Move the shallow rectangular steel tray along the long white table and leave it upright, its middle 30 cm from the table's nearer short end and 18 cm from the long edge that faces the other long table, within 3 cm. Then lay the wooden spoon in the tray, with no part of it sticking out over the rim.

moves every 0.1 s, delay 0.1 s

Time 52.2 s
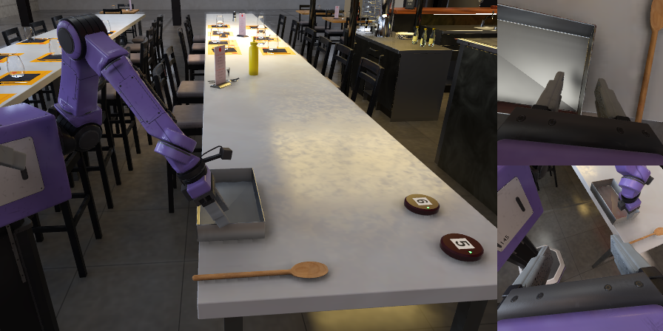C525 R395572405531560574595474481094e301569351 L488634459547588505510501400051e406531491

L516530499
L512523501
L507513501
L503506501
hold
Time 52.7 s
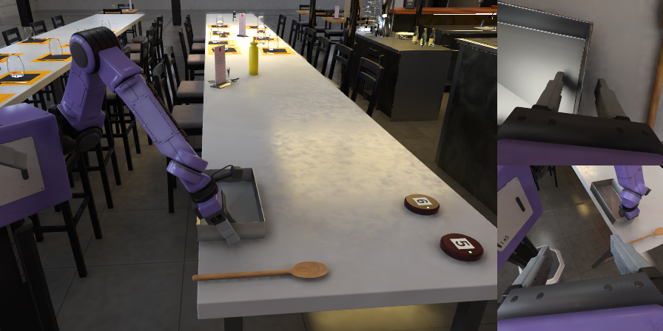C525 R395572405531560574595474481094e301569351 L493644458547588505509500400051e414537485

hold
hold
L500500501500500500460
L500500500500500500460
L500500500500500500460
L500500500500500500485
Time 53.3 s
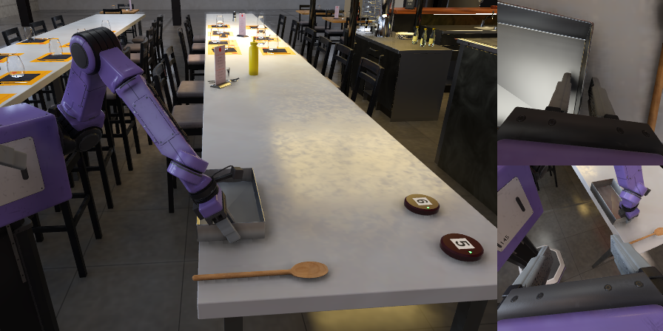C525 R395572405531560574595474481094e301569351 L493644458547588504509500400015e415537485

hold
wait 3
L500493500502500500500
L501485500503500500500
L509477497504500500500
L518473492505500500500
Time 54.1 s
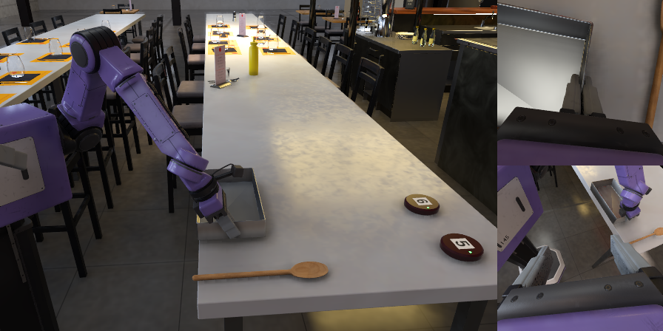C525 R396572405531560574595474481094e301569351 L494642458547588505509500400008e414537485

L531477485e515509497
L540484479
L545493477
L544498478
L538502482
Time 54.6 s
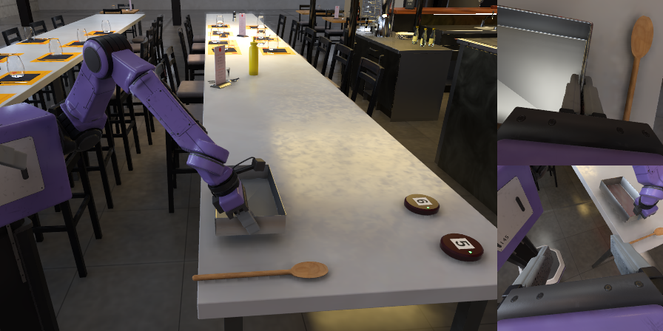C525 R396572405531560574595474481094e301569351 L507636451547588508510504401008e421540486

L531504485
L522506489
L515507492
L508506496
hold
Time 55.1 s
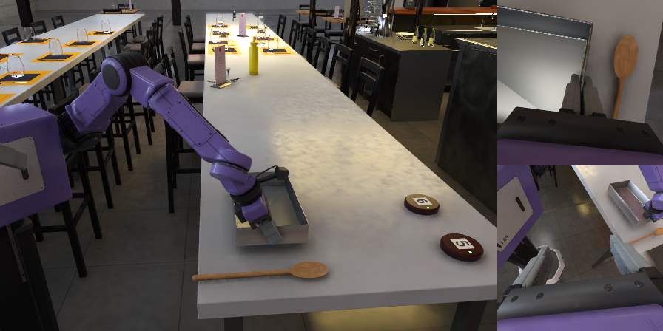C525 R396572405531560574595474481094e301569351 L519638445547588507509503400008e431550483

hold
L499498501503500500500
hold
hold
L499499500503500500500
hold
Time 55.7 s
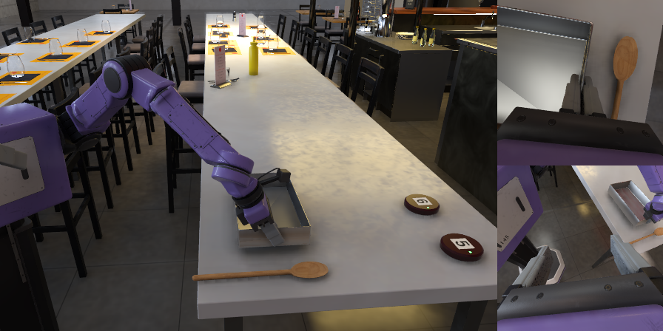C525 R396572405531560574595474481094e301569351 L519639445547588508509504401008e431551482

hold
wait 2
L498498501
L498498501503500500500
L498497501
hold
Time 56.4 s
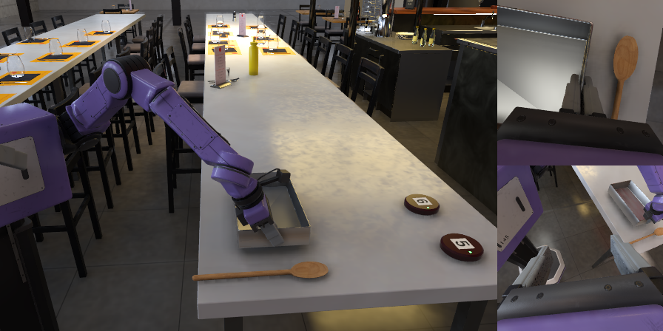C525 R396572405531560574595474481094e301569351 L519639445547588509510505401008e431551482

hold
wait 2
L499503501501500500500
L499507500500500500500
L499511500499500500500
L499511500499500500500
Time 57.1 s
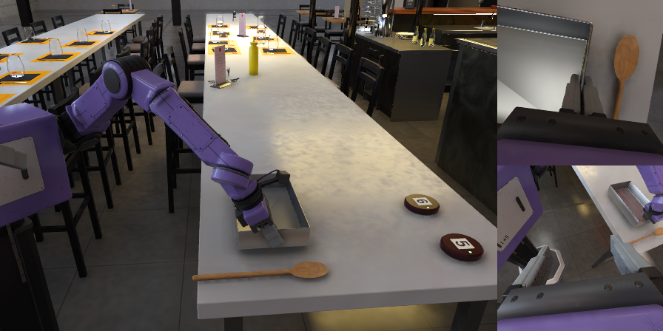C525 R396572405531560574595474481094e301569351 L519640445548588508510503401008e431552482

L499510501499500500500
L499508500e501502499
L499504500500500500500e500502498
Le499501498
L499500500500500500500
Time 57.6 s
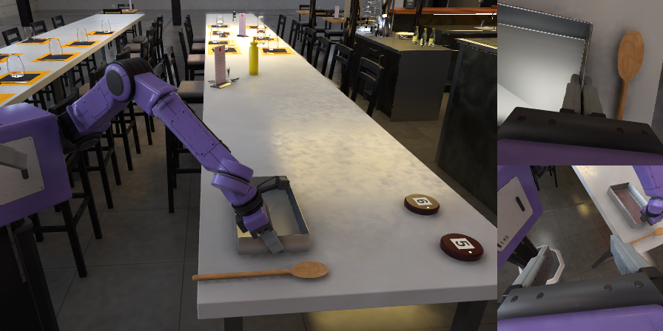C525 R396572405531560574595474481094e301569351 L519644445548588505509501400007e433553482

hold
L499499501
hold
L499500501499500500535
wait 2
L500500500
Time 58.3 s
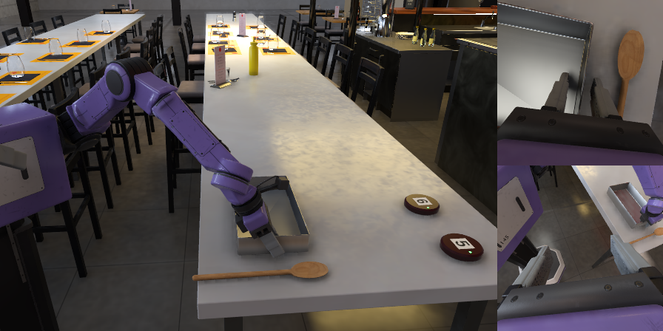C525 R395572405531560574595474481094e301569351 L519644445548588504509500400042e433553482

hold
hold
hold
hold
L501500500
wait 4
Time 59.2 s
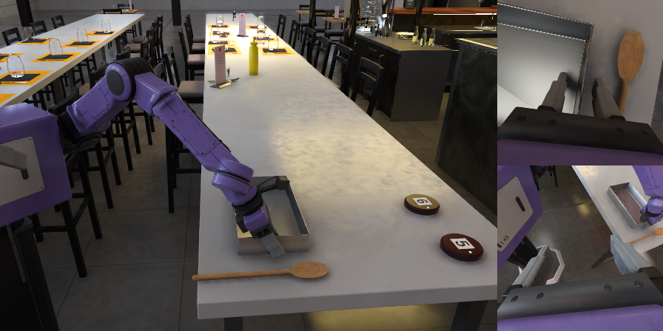C525 R395572405531560574595474481094e301569351 L519644445548588504509500400042e433553482

L497489500
L494476499e490487502
L490460494
L485452488500500501500
L479456474500500502500
L476468462500499503500
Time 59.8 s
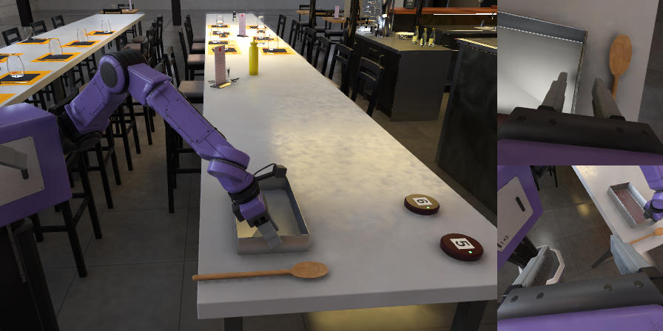C525 R395572405531560574595474481094e301569351 L517634444548588504509500400042e429548484

L476485455500500503500
L480499457500499503500
L488509466e498514479
L495513477e502515483
L500511489499500501500e503511490
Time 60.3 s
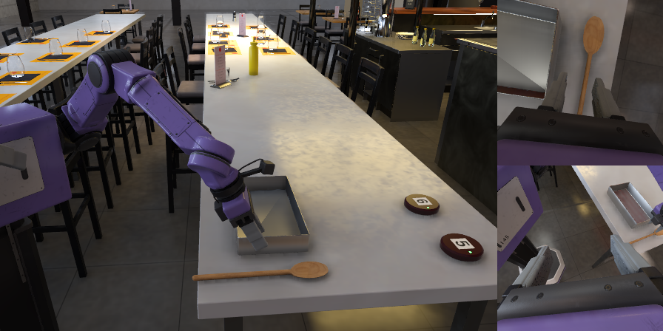C525 R395572405531560574595474481094e301569351 L508627428544590505510500401042e425548478

L501507495
hold
hold
hold
L504508501
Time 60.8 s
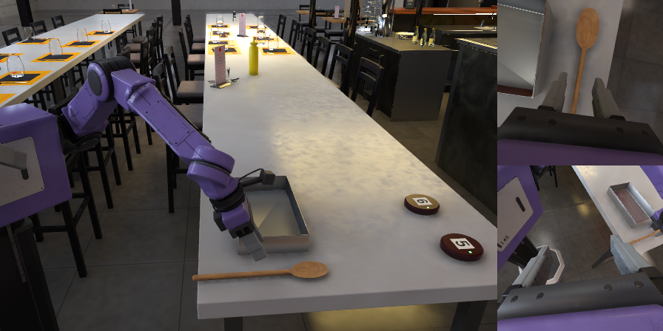C525 R395572405531560574595474481094e301569351 L508630425543590504510500401042e425551475

L508516501
L512525501
L514529501501501500500
L514530501
L513527501
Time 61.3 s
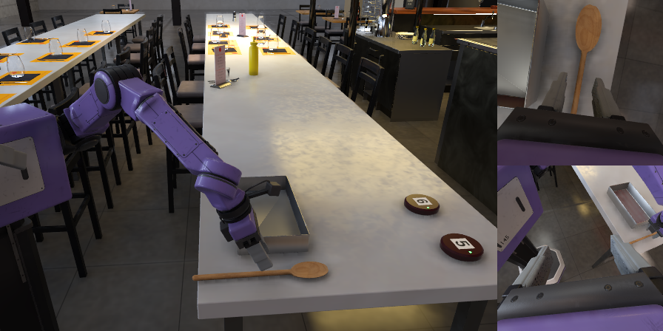C525 R395572405531560574595474481094e301569351 L511638425543590504510500400042e429555474

L510522500
L507516501
L504510500
hold
hold
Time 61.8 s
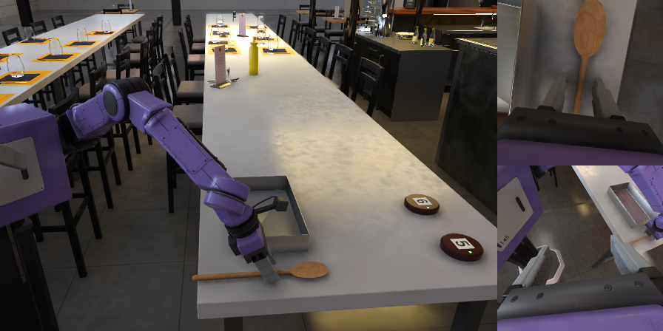C525 R395572405531560574595474481094e301569351 L515646425543590505509501400042e433562473

hold
L500500500500500500460
L500500500500500500460
L500500500500500500469
hold
hold
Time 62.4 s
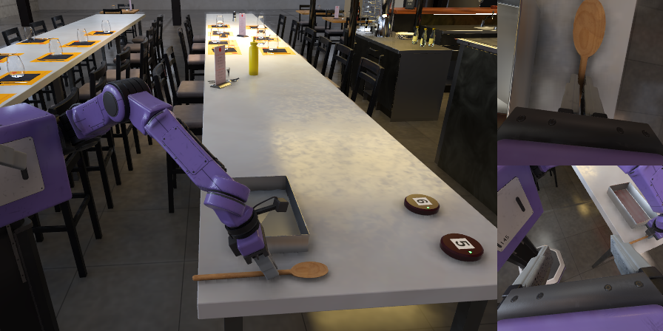C525 R395572405531560574595474481094e301569351 L515646425543590504509500400010e433562473

hold
L500488500
L500475501
L501458502500503500500
L500450506500507500500e492474515
L501453514500513500500
L501464523500519500500
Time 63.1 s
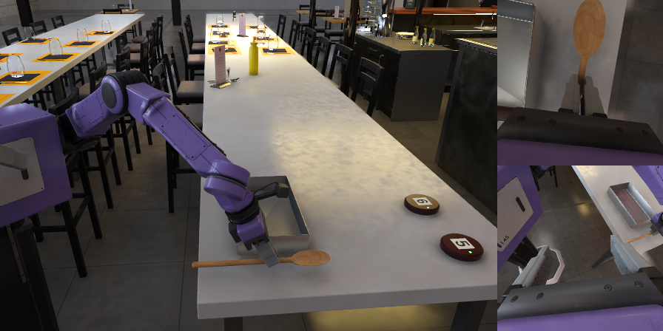C525 R396572405531560574595474481094e301569351 L515636426544590503507500400010e431557475

L501478532500523501500
L500488537500525501500
L500495539500525501500
L499498540500525500500
L499499540500525500500
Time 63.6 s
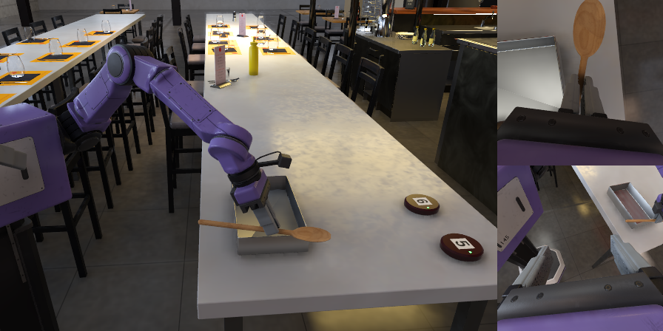C525 R395572405531560574595474481094e301569351 L516626438542590490476500403010e432546493

L499500540500525500500e507497557
L499500540500525500500e507502557
L499501541500525501500e506507557
L499500540500525500500
L499501541500525500500
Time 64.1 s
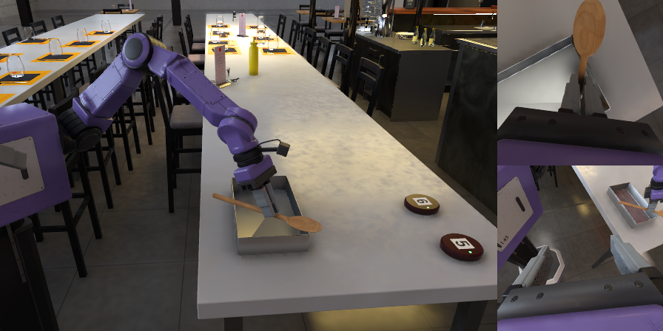C525 R395572405531560574595474481094e301569351 L515625454536590476443500418010e435545517

L498501540500524500500
L499502539500524500500
L499504534500521501500
L499506529500518501500
L499509523500513500500
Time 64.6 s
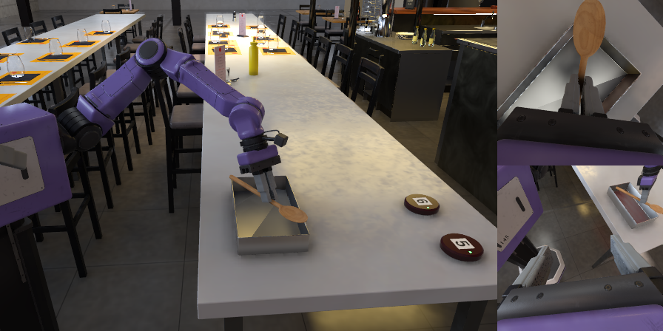C525 R395572405531560574595474481094e301569351 L515626470526590465419500441010e437552538

L499511517500509500500
L499509510500505500500
hold
hold
hold
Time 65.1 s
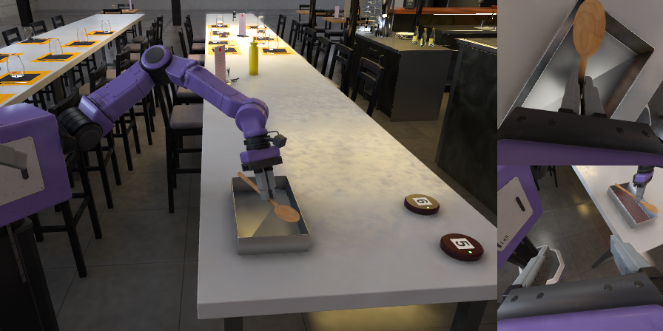C525 R395572405531560574595474481094e301569351 L515630477521590461412500453010e437557545

hold
L500508500
L500516500
L500525500
L500529500500499500500e506507498
L499529500e506507497
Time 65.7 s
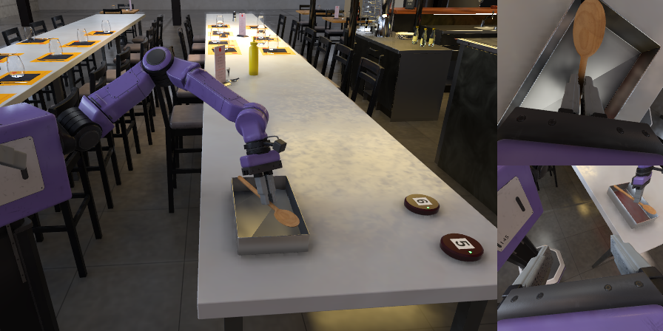C525 R395572405531560574595474481094e301569351 L515634477521590461412500453010e438559544

L499526500e505506497
L499520500
L500515500
L500509500
hold
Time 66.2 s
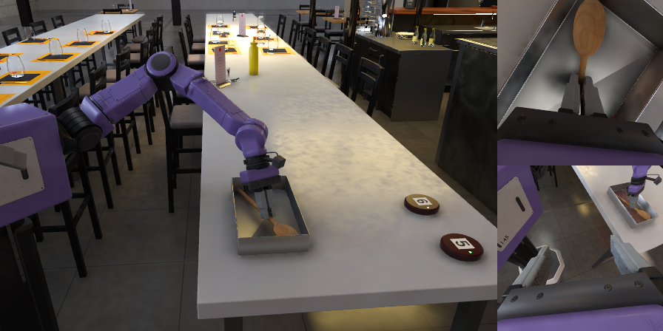C525 R395572405531560574595474481094e301569351 L515644477521590462412500452010e441562543

hold
hold
L499500500500500500533
hold
hold
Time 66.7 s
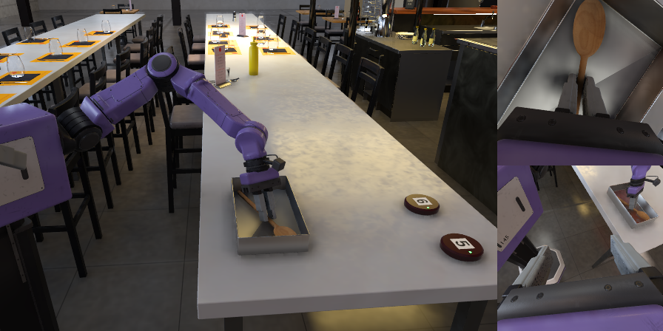C525 R395572405531560574595474481094e301569351 L515645477521590462412500452031e441562543

hold
L500498500
L500487500
L500474500
L500457500
L500447500
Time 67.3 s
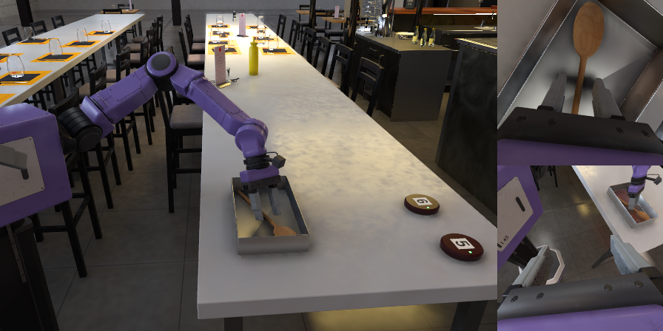C525 R396572405531560574595474481094e301569351 L515642477521590462412500452043e440561544

L500443500e486479499
L500446500
L500454500
L500464500
L500478500
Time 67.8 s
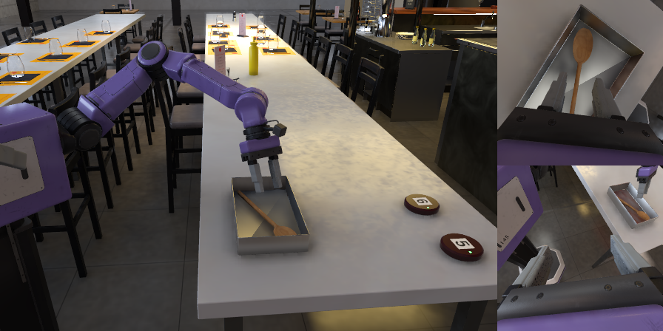C525 R395572405531560574595474481094e301569351 L515621477521590462412500452043e435554544

L500489500
hold
hold
hold
hold
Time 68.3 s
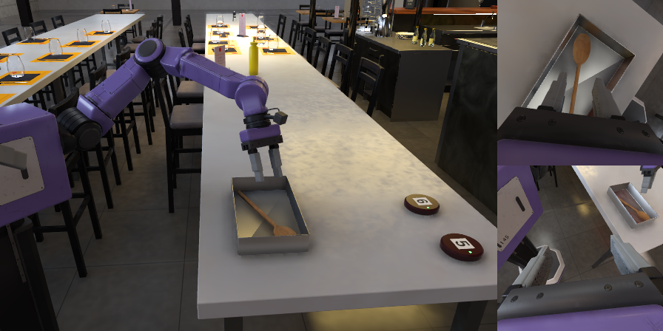C525 R395572405531560574595474481094e301569351 L515615477521590462412500452043e434552544

hold
hold
hold
hold
hold
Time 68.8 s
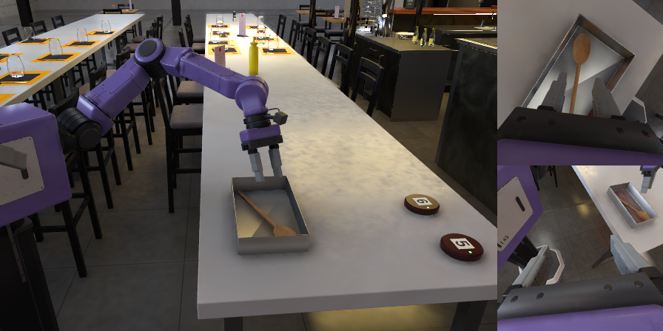C525 R395572405531560574595474481094e301569351 L515615477521590462412500452043e434552544

hold
hold
hold
hold
hold
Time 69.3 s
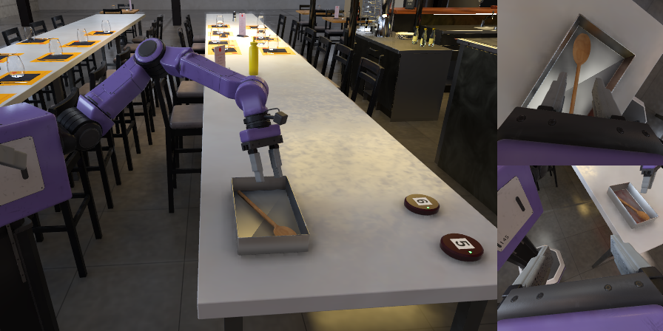C525 R395572405531560574595474481094e301569351 L515615477521590462412500452043e434552544

done
